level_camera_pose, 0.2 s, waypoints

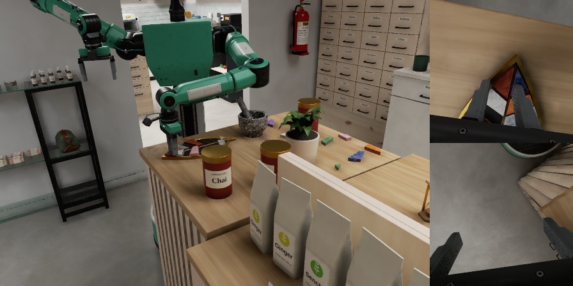R -490 292 1363, 0 100 0, 100 0 2, 110. L -191 545 1164, 0 100 2, -47 -1 88, 31. Base. Camera 581, -2 41 91, 100 5 0
R378573591500600500600500502110 L452636541500600502453499588031 B500500500

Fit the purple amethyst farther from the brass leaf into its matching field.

L454631541500600502452499588048
